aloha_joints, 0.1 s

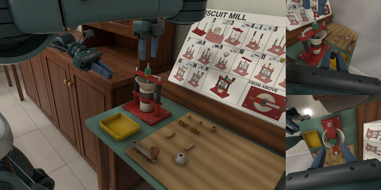R joints 92 29 -91 87 -88 91 -29, 507 -123 243, 0 -1 -100, 100 -6 0, 46. L joints 46 42 -76 121 -130 27 5, 386 -40 179, 28 -86 -42, -95 -32 1, 17. Torso joints 459. Base. Camera -46 -604 466, 66 59 -47, 68 -73 3
[0.806, 0.738, -1.320, 2.110, -2.264, 0.469, 0.090, 0.15, 1.614, 0.510, -1.580, 1.518, -1.541, 1.596, -0.503, 0.41, 0.459, 0.000, 0.000, 0.000]

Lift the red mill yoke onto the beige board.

[0.806, 0.738, -1.320, 2.110, -2.264, 0.469, 0.090, 0.00, 1.608, 0.511, -1.582, 1.518, -1.544, 1.591, -0.504, 0.41, 0.459, 0.000, 0.000, 0.000]
